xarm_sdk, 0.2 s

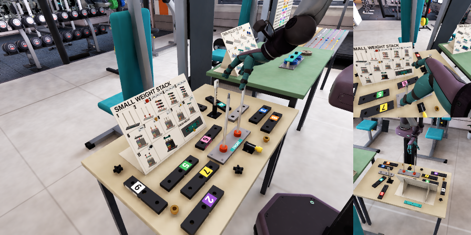R 401 289 342, 20 46 -86, 90 -43 -1, 96, tips 15 -12 123, 24 104 125, 6 106 125, -10 40 66, -21 40 59. Base. Camera 10 858 640, 66 -51 -56, -64 -77 -5
arm.set_servo_cartesian([401.0, 289.4, 342.5, -179.1, -30.3, 64.3])
arm.set_gripper_position(850)
arm.move_thumb(14.8, -12.4, 122.9)
arm.move_index(23.9, 104.2, 124.8)
arm.move_middle(6.0, 106.1, 125.2)
arm.move_ring(-9.9, 40.2, 65.7)
arm.move_little(-21.2, 39.5, 59.0)
base.move(0.0, 0.0, 0.0)

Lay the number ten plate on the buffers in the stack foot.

arm.set_servo_cartesian([399.7, 289.0, 342.5, -179.1, -30.3, 64.3])
arm.move_thumb(14.8, -12.6, 123.3)
arm.move_index(24.1, 106.1, 124.6)
arm.move_middle(6.0, 106.3, 125.2)
arm.move_ring(-10.0, 40.2, 65.8)
arm.move_little(-21.6, 39.7, 58.2)
base.move(2.3, 0.5, 0.0)
